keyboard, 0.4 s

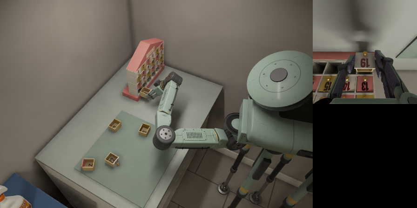R -45 1176 1077, -54 79 30, -49 0 -87, 49. Base. Camera 1255, -1 76 65, 100 1 0

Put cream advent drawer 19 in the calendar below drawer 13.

> a13 w7 q1 l1 x9
